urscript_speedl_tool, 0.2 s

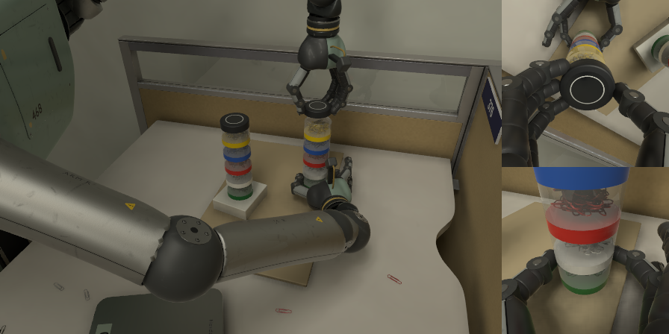R 125 570 743, -11 19 97, 99 -7 12, 51, tips 0 -36 144, 23 78 145, 0 32 146, -23 77 145. L 122 389 751, 0 100 -1, -97 0 -25, 52, tips 0 37 145, 23 -24 147, 0 -33 147, -23 -23 147. Base. Camera 609, -3 59 81, 100 5 0

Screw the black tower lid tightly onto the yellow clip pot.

speedl(in_tool([0.000, 0.000, 0.000, 0.00, 0.00, 0.00]), a=5) # right
rq_move(182) # right
set_thumb([0.000, 0.000, 0.000]) # right
set_index([0.000, 0.000, 0.000]) # right
set_middle([0.000, 0.000, 0.000]) # right
set_ring([0.000, 0.000, 0.000]) # right
speedl(in_tool([-0.002, -0.012, 0.054, 0.00, 0.00, 0.00]), a=5) # left
rq_move(179) # left
set_thumb([0.000, 0.000, 0.000]) # left
set_index([0.000, 0.000, 0.000]) # left
set_middle([0.000, 0.000, 0.000]) # left
set_ring([0.000, 0.000, 0.000]) # left
set_base([0.000, 0.000, 0.00])
